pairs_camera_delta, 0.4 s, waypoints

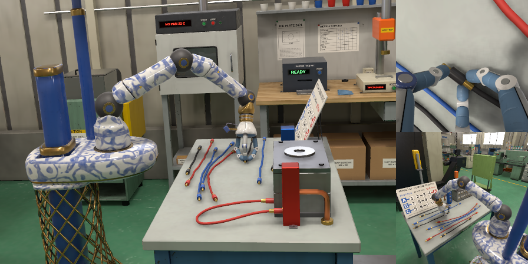R 198 107 2157, -2 99 -14, 19 14 97, 23, tips 0 -29 146, 13 8 145, -12 8 145. Base. Camera 1525, -6 -96 -26

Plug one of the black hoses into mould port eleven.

position x=+1 y=-4 z=+2 rotation rx=-15.3 ry=+0.3 rz=+2.7 grip=-20 thumb thumb_x=+0 thumb_y=+7 thumb_z=-3 index index_x=-6 index_y=-5 index_z=-3 middle middle_x=+6 middle_y=-5 middle_z=-3 | base forward=+0 left=+0 turn_left=+0.0
